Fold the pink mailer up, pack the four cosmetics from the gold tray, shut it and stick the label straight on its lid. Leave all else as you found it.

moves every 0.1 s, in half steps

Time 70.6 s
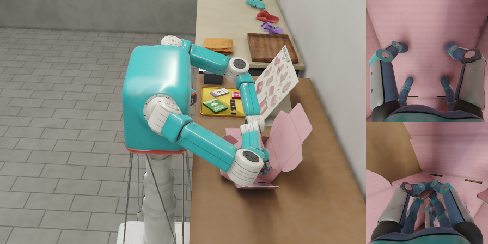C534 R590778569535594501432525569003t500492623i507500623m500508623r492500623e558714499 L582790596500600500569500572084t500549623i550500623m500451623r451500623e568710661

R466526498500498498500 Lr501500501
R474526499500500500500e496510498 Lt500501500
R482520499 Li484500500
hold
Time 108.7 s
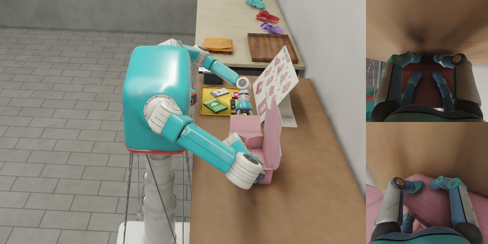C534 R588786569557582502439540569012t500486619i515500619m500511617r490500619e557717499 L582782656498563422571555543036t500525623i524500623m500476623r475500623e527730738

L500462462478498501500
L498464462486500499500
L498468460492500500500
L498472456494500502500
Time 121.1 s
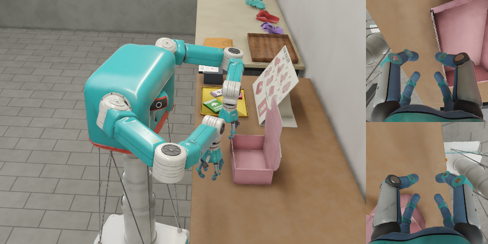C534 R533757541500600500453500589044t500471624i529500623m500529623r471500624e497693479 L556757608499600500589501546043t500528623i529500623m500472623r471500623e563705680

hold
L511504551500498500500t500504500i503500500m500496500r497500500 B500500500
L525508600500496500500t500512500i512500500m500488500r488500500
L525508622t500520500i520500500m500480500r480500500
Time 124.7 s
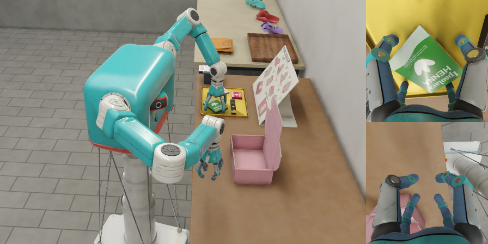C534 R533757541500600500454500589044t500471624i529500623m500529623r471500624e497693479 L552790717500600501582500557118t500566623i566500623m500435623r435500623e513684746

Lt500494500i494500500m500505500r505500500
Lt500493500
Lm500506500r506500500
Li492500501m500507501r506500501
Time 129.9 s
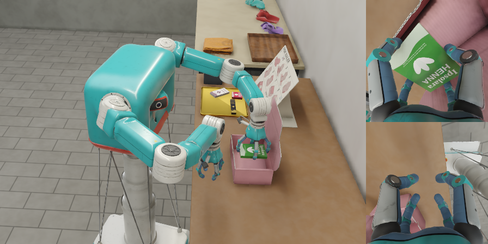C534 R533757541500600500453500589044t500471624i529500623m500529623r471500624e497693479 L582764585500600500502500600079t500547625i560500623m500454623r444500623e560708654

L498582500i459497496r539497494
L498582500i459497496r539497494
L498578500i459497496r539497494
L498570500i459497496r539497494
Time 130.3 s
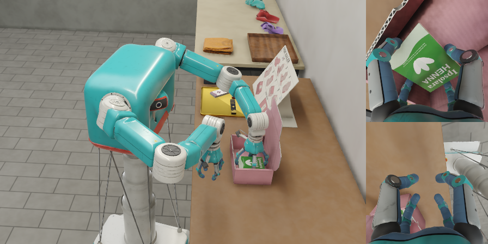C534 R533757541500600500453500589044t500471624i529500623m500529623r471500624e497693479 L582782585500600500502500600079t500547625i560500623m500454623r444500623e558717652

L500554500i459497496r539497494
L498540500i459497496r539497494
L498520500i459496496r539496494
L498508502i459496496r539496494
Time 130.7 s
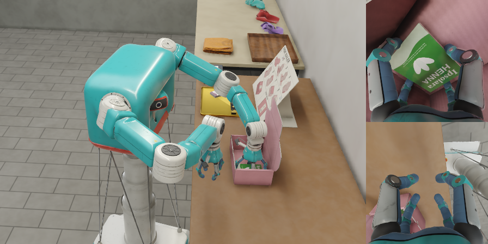C534 R533757541500600500453500589044t500471624i529500623m500529623r471500624e497693479 L582790585500600500502500600079t500547624i560500623m500454623r444500623e556721650

hold
L498506502500498500500
hold
hold
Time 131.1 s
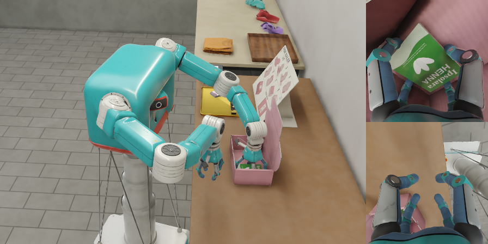C534 R533757541500600500453500589044t500471624i529500623m500529623r471500624e497693479 L582790585501600501502499600079t500546624i560500623m500454623r444500623e556721650

Lt500490499i469500499m500523497r529500498
Lt500497500i489500501m500508500r510500501
L498504502t500501500i501500500m500499500r499500500
Lt500502500i502500500m500498500r498500500
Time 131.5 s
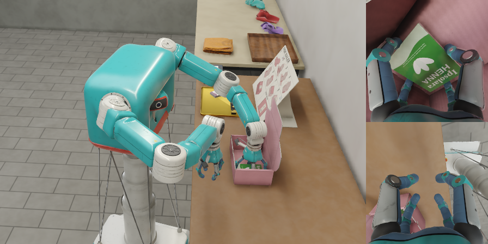C534 R533757541500600500453500589044t500471624i529500623m500529623r471500624e497693479 L582790585501600501502499600081t500547624i561500623m500453624r442500624e556721650

Lt500504500i503500500m500497500r497500500
Lt500505500i503500500m500496499r497500500
Lt500516500i511500500m500480499r488500500
Lt500520498i512500499m500476498r491500500
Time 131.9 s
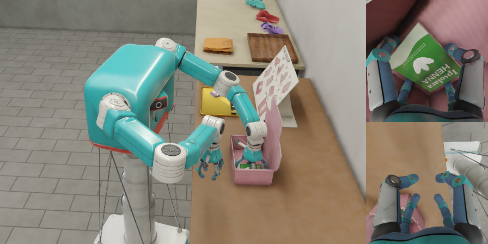C534 R533757541500600500453500589044t500471624i529500623m500529623r471500624e497693479 L582790585500600501501499600087t500550624i565500624m500450624r437500624e556721650

L498504500t500523497i512500499m500475497r495500500
Lt500513497i509500498m500481496r502500500
Lt500503499i509500497m500486495r501500499
Lt500496501
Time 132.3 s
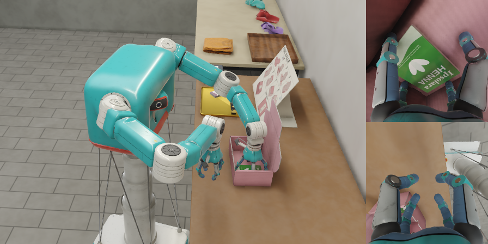C534 R533757541500600500453500589044t500471624i529500623m500529623r471500624e497693479 L582790585500600500501500600126t500572622i571500625m500433624r435500624e556721650

Lt500495501i509500495r499500498
hold
L498500500i510500494m500490495r497500498
L498484500
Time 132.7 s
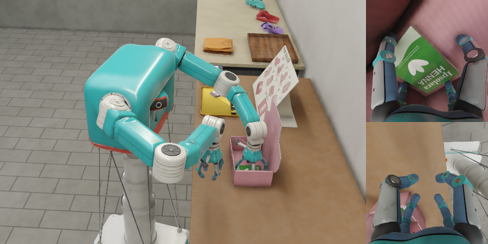C534 R533757541500600500453500589044t500471624i529500623m500529623r471500624e497693479 L582791585500600501501499600122t500567623i571500624m500431623r437500623e556721650

L498458500m500492496r495500499
L498422502m500495497r493500498
L498398504500502500500i508500495m500498498
L495402522500508500500i505500497m500503501r495500499
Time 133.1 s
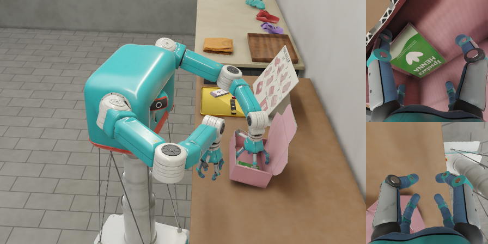C534 R533757541500600500453500589044t500471624i529500623m500529623r471500624e497693479 L582775585501600500502500600126t500567623i577500621m500425620r434500622e559714653

L491420546500514500500i502500499m500507503
L488450579500522500500m500508503
L484478605500532502500i498500501r498500500
L483494619500536502500i494500503m500504502
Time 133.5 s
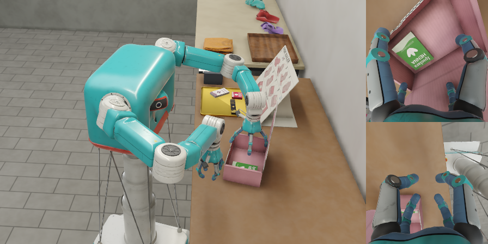C534 R533757541500600500453500589044t500471624i529500623m500529623r471500624e497693479 L580763601501600500518500598122t500567623i579500620m500432622r431500622e563708671

L483498623500538500500i491500503m500502501r501500501
L481498625500538500500i491500503r503500501
L481500625502538500500i492500501
L483502623502536500500
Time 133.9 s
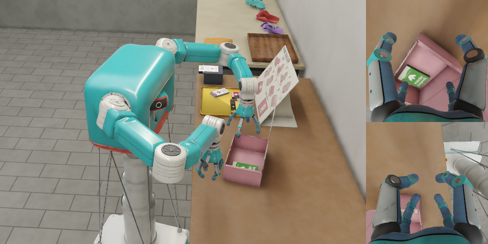C534 R533757541500600500453500589044t500471624i529500623m500529623r471500624e497693479 L576762628501600500546500589120t500567623i569500623m500433623r433500623e559705698

L483502623500536500500
L481504623500538500500
L481506623500538500500
L483506623500538500500
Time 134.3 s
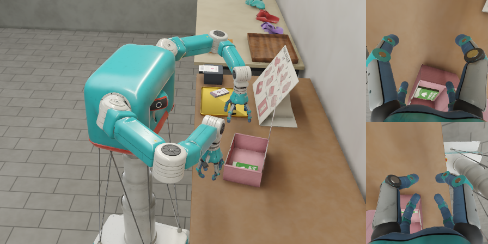C534 R533757541500600500453500589044t500471624i529500623m500529623r471500624e497693479 L572763655501600499569500573120t500567623i566500623m500433623r433500623e546700723

L483506623502538500500
L483508623502538500500
L483508623500538500500
L483506623500538500500
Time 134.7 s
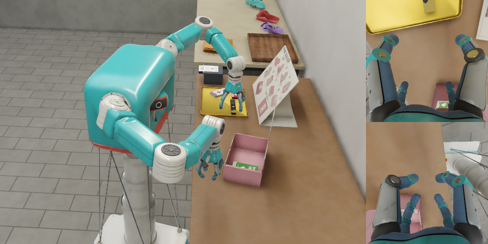C534 R533757541500600500453500589044t500471624i529500623m500529623r471500624e497693479 L568764683500600500587500550120t500567623i566500623m500433623r433500623e528689739

L483506623500538500500
L483508623500538498500
L483508623500538498500
L483510623500538500500
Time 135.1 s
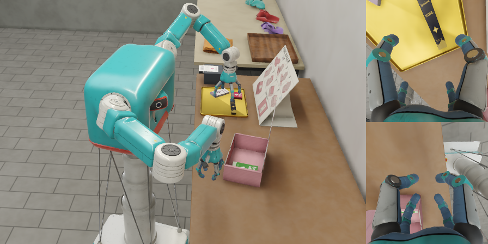C534 R533757541500600500453500589044t500471624i529500623m500529623r471500624e497693479 L564765710500600499597500523120t500567623i566500623m500433623r433500623e512676745

L483516621500538500500
L483526621502538498500
L483532619502538498500
L483536619500538500500
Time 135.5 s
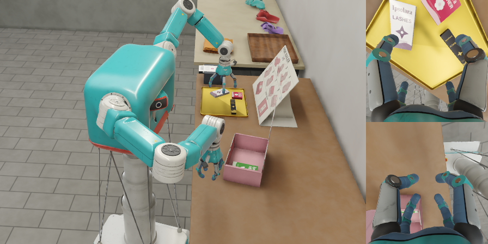C534 R533757541500600500453500589044t500471624i529500623m500529623r471500624e497693479 L560769736500600500600500495120t500567623i566500623m500433623r433500623e506670745

L486536611500534500500
L490524568502522498500
L495508522
hold
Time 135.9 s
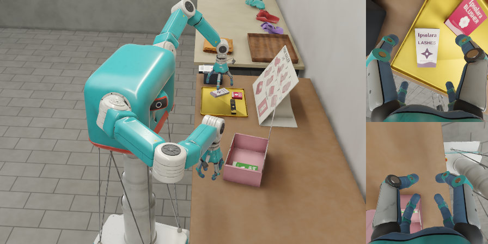C534 R533757541500600500453500589044t500471624i529500623m500529623r471500624e497693479 L558774752500600500598500479120t500567623i566500623m500433623r433500623e506672745

hold
L500504500500530500500t500496500i496500500m500504500r504500500
L498502500500558500500t500488500i488500500m500512500r512500500
L498502498500568500500i488500500m500512500r512500500
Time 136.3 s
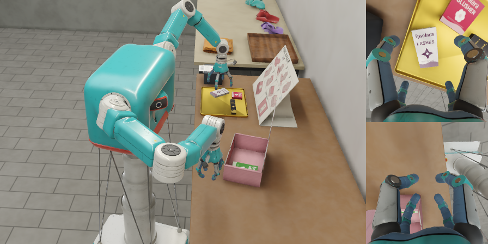C534 R533757541500600500453500589044t500471624i529500623m500529623r471500624e497693479 L558774752500600500591500458112t500563623i563500623m500437623r437500623e506672745

L498502498500570500500t500491500i488500500m500512500r512500500
L498502500500570500500t500495500i495500500m500505500r505500500
L498502500500570498500t500496500i495500500m500505500r505500500
L498500500500570498500t500495500m500504500r504500500
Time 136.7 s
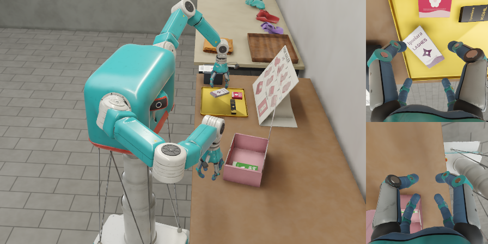C534 R533757541500600500453500589044t500471624i529500623m500529623r471500624e497693479 L558774751500600500557500418092t500553623i552500623m500448623r447500623e506672745

L498500500500570500500t500497501i485500499m500515499r515500499
L498502500500570500500t500501500i498500500m500502500r502500500
L498504498500570498500t500497500i492500500m500508500r508500500
L498502498502570498500t500499499i505500500m500495500r495500500
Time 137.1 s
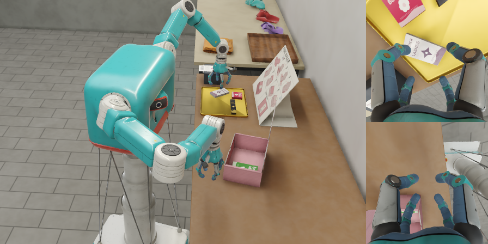C534 R533757541500600500453500589044t500471624i529500623m500529623r471500624e497693479 L558774751500600499508500400082t500551623i545500623m500455623r455500623e506672745

L498500500502564498500t500498500m500496500
L498502500500540500500
hold
L500502500
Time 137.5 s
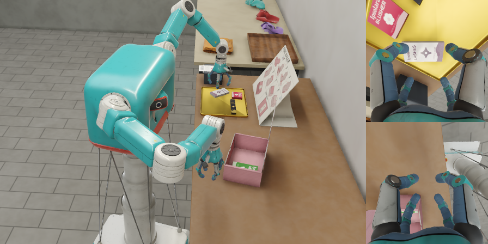C534 R533757541500600500453500589044t500471624i529500623m500529623r471500624e497693479 L558774751500600500477500403084t500549623i548500623m500452623r452500623e506671745

hold
L500504500
L498520500
L498538502
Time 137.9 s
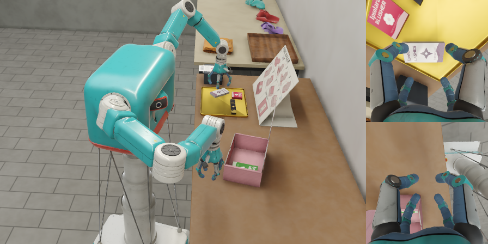C534 R533757541500600500453500589044t500471624i529500623m500529623r471500624e497693479 L558776751500600500477500403084t500549623i549500623m500451623r451500623e506673745

L498542502
L498540500
L498534500
L498530500
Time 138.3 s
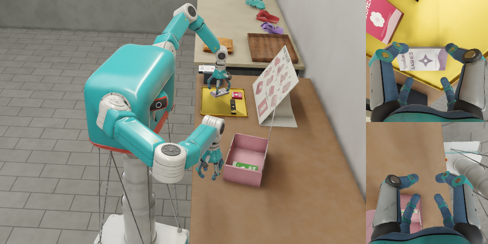C534 R533757541500600500453500589044t500471624i529500623m500529623r471500624e497693479 L557784751499600500477500403084t500549623i549500623m500451623r451500623e509678746

L500528500
L500524500
L498516496
L498510492
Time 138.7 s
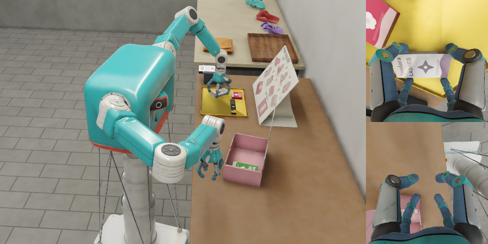C534 R533757541500600500453500589044t500471624i529500623m500529623r471500624e497693479 L558789751499600500477500403084t500549623i549500623m500451623r451500623e510681746

L498508494
L498510498
L498512500
L498514500
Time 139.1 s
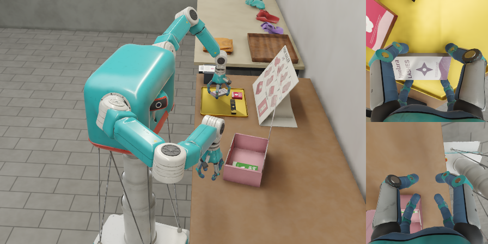C534 R533757541500600500453500589044t500471624i529500623m500529623r471500624e497693479 L558790750500600501477501403084t500549623i549500623m500451623r451500623e511682746

Lm500500501r500500501
hold
Lr501500501
hold
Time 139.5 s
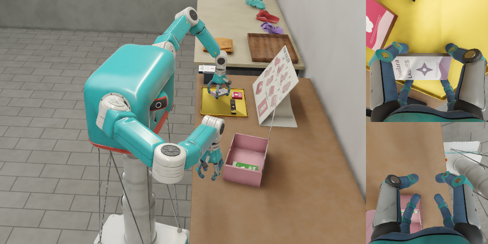C534 R533757541500600500453500589044t500471624i529500623m500529623r471500624e497693479 L558790750499600501477501403084t500549623i549500623m500452623r451500623e511682746

Lt500496500i495500501m500505501r505500501
Lt500495500i495500500m500505500
Li495500500r505500500
Lt500495500i495500500r505500500
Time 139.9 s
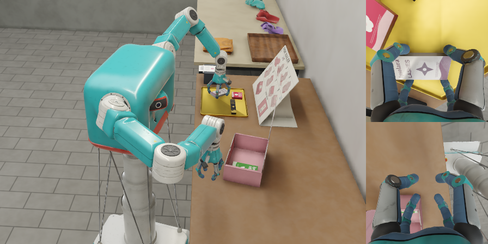C534 R533757541500600500453500589044t500471624i529500623m500529623r471500624e497693479 L558789750499600501477501403078t500545623i546500623m500453623r452500623e511682746

Lt500495500i495500500m500505500r505500500
Lt500495500i495500500m500505500r505500500
Lt500501500i495500500r501500500
Li495500500m500501500
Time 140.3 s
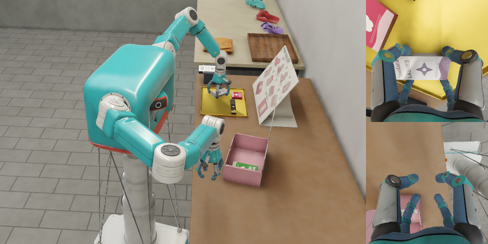C534 R533757541500600500453500589044t500471624i529500623m500529623r471500624e497693479 L558790750500600501477501403076t500543623i544500623m500453623r452500623e511682746

Lt500499499i499500500r502500500
L498514498498502500500t500489498i486500498m500515499r515500499
Lt500480495i473500493m500528494r529500495
Lt500475493i464500488m500537489r538500490
L498508496i469500489m500537489
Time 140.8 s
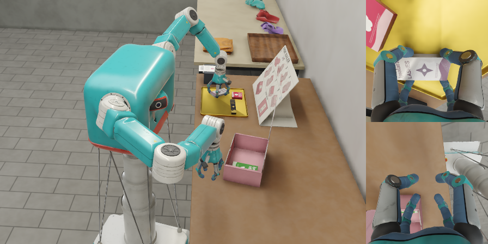C534 R533757541500600500453500589044t500471624i529500623m500529623r471500624e497693479 L557790750499600501477501403068t500537622i538500622m500456622r454500622e511682746

L500488496t500480494i471500490r535500490
L500460498m500534490
L498426500i471499490r535499490
L498406496i471499490r535499490
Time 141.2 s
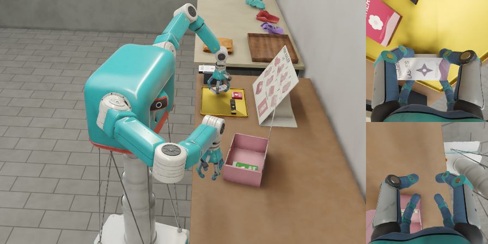C534 R533757541500600500453500589044t500471624i529500623m500529623r471500624e497693479 L557781750500600500476500403067t500537622i538500622m500456622r455500622e508676746

L503410476498502500500
L507428452498506500500
L511456418500508500500i471499490m499535490r535499490
L516480393500512500500i471499490m499535490r535499490
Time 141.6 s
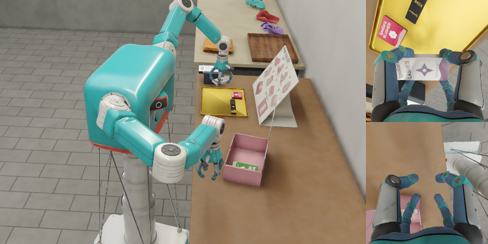C534 R533757541500600500453500589044t500471624i529500623m500529623r471500624e497693479 L559765739500600500473500404067t500537622i538500622m500456622r455500622e503667744

L519496381500514502500i471498490m499535490r535498490
L519498377500514500500i471498490m499534490r535498490
L517498377500512500500i471498490m499535489r535498490
L517496377500512500500i471498490m498535489r535498490
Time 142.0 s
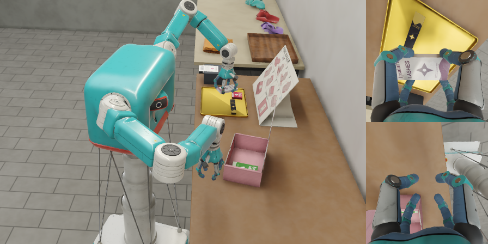C534 R533757541500600500453500589044t500471624i529500623m500529623r471500624e497693479 L564764713500600500463500407067t500537622i538500622m500457623r456500622e510674745

L517498377498514500500i471498490m498534490r535498490
L519498379498514500500i471498490m498534490r535498490e573566476
L519496379500514500500i471498490m498534490r535498490
L517496379500512500500i471497490m498534490r535497490
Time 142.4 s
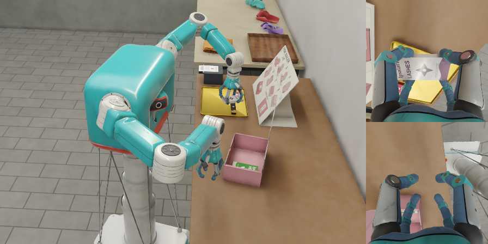C534 R533757541500600500453500589044t500471624i529500623m500529623r471500624e497694479 L568763686500600500454500411067t500537622i538500622m500456623r456500622e526689740

L515498379498512500500i471497490m498534490r535497490
L517498379500514500500i471497490m498534490r535497490
L519498379500514500500i471497490m498534490r535497490
L517498377500512500500i471497490m498534490r535497490
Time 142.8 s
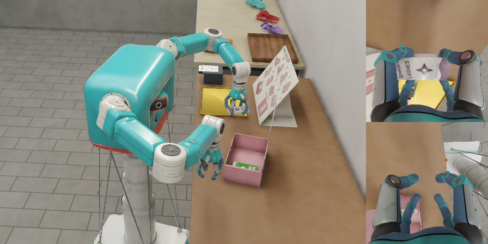C534 R533757541500600500454500589044t500471624i529500623m500529623r471500624e497693479 L573762659500600500445500416067t500537622i538500622m500456623r456500622e544702725

L517498379500514500500i471497490m498534490r535497490
L517496379500514498500i471497490m497534490r535497490
L517496379498516498500i471497490m497534490r535496490
L517498379498518500500i471496490m497534489r535496489
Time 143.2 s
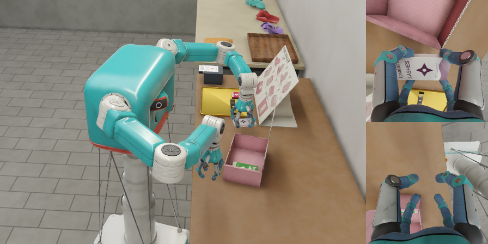C534 R533757541500600500453500589044t500471624i529500623m500529623r471500624e497693479 L577762632500600500437500423067t500537622i538500622m500456623r456500622e557709701

L517498379500518500500i471496490m497534489r535496489
L514498389500516498500i471496490m497534489r535496489
L508498432500510498500i471496490m497534489r535496489
L501500478i471496490m497534489r535496489
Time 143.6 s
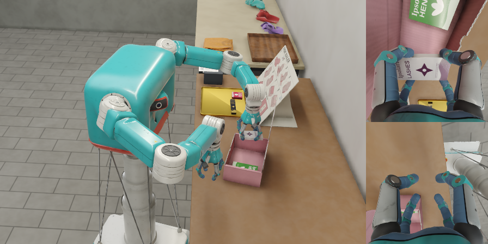C534 R533757540500600500453500589044t500471624i529500623m500529623r471500624e497693479 L580761610500600501429500430067t500537622i538500622m500456623r456500622e562709679

L498500500498500500500i471496491m497534490r535496490
Li471496491m497534490r535496490
L498508500498504500500i471496490m497534489r535496489
L498536502500520500500i471496490m497535488r535496489
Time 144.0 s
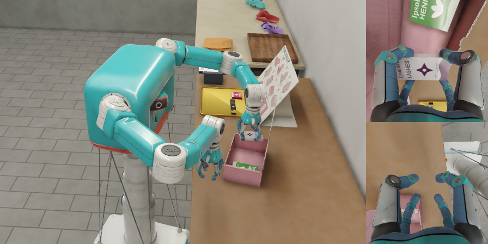C534 R533757541500600500453500589044t500471624i529500623m500529623r471500624e497693479 L580761609500600500428500431067t500537622i538500622m500456623r456500622e562709679

L500568504500536498500i471496490m497535488r535496489
L500582502500536498500i471496490m497535489r535496489
L498582500500528500500t500481494i471496490m497535489r535496489
L498576502500516500500i471496490m497535489r535496489
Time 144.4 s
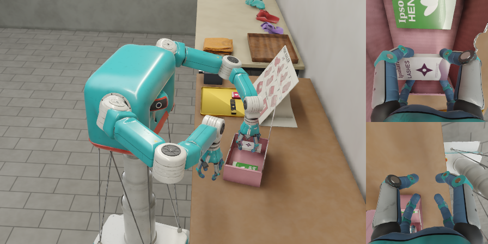C534 R533757541500600500453500589044t500471624i529500623m500529623r471500624e497694479 L581777610500600500413500451067t500537622i538500622m500457623r456500622e561716678

L498568502i471495490m497535489r535496489
L498554500t500481495i471495491m497535489r535496489
L498540500i471495491m497535489r535495489
L498520500i472495491m497535489r536495489
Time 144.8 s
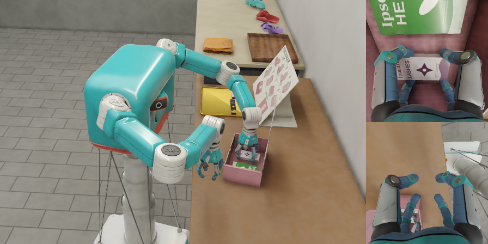C534 R533757541500600500453500589044t500471624i529500623m500529623r471500624e497694479 L580790610500600500412500453067t500538622i538500622m500457623r456500622e559722677

L500508502i472495490m497535488r536495488
Li472495490m497536488r536495488
Li472495490m497536488r536495488
L498500500i472495491m496534490r536495489
Li472495491m496534490r536495489
Li472495491m496535489r536495489
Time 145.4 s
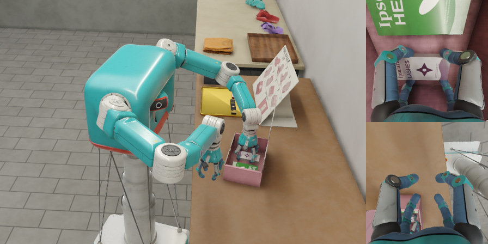C534 R533757541500600500453500589044t500471624i529500623m500529623r471500624e497694479 L580790610500600500412500453068t500538623i538500622m500457623r456500622e559722677

L498498500t500481495i472495491m496536489r536495489
Li472495491m496536489r536495489
Li472495491m496535489r536495489
L498502502i472495491m496534489r536495488
Li472495491m496535489r536495488
Lt500490498i485497497m498519497r519497497
